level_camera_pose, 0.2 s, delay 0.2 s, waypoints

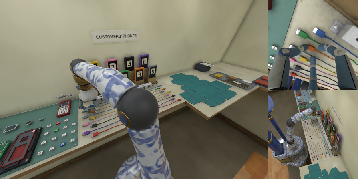R -240 393 365, -3 100 -2, 90 4 44, 34, tips 0 -25 147, 22 12 147, -22 13 147. Base. Head -26 35. Camera 415, 0 57 82, 100 0 0
R440598341497600498590504544034t500500500i500500500m500500500 B500500500 E500500

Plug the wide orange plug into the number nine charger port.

R440600341497600498589504545035 E499501
